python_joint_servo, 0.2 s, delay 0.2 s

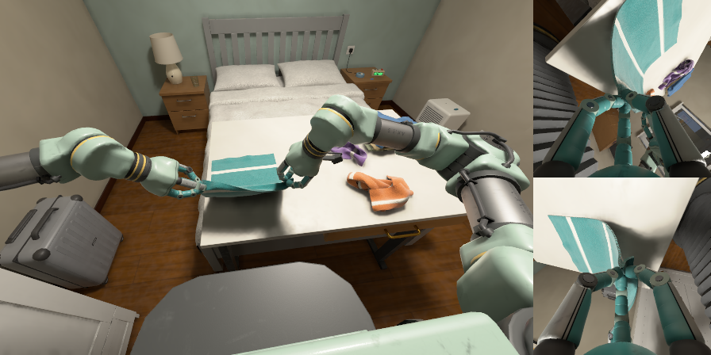R joints 77 43 -72 124 -137 102 74, 470 -124 1004, 26 26 -93, -87 49 -11, 0, tips 0 -6 146, 9 8 147, -5 2 146. L joints 94 55 -101 121 -104 51 47, 470 125 1004, 23 -57 -79, 96 0 27, 0, tips 0 6 147, -3 -6 143, -9 -1 147. Torso joints 397. Base. Head -8 48. Camera 104 -11 1430, 66 -9 -74, -14 -99 0
right.servo_j([1.343, 0.757, -1.256, 2.163, -2.389, 1.777, 1.298])
right.gripper.move(0.000)
right.move_thumb(0.000, -0.006, 0.146)
right.move_index(0.009, 0.008, 0.147)
right.move_middle(-0.005, 0.002, 0.146)
left.servo_j([1.643, 0.961, -1.769, 2.116, -1.810, 0.891, 0.817])
left.gripper.move(0.000)
left.move_thumb(0.000, 0.006, 0.147)
left.move_index(-0.003, -0.006, 0.143)
left.move_middle(-0.009, -0.001, 0.147)
torso.move(0.397)
base.move(0.000, 0.000, 0.000)
head.move(-0.141, 0.836)

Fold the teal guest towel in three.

right.servo_j([1.259, 0.780, -1.271, 2.258, -2.406, 1.778, 1.375])
right.gripper.move(0.037)
right.move_thumb(0.000, 0.021, 0.127)
right.move_index(-0.025, -0.014, 0.116)
right.move_middle(0.027, -0.015, 0.115)
left.servo_j([1.571, 0.993, -1.797, 2.208, -1.880, 0.875, 0.906])
left.gripper.move(0.040)
left.move_thumb(0.000, -0.024, 0.125)
left.move_index(-0.026, 0.014, 0.117)
left.move_middle(0.027, 0.016, 0.115)
head.move(-0.142, 0.836)
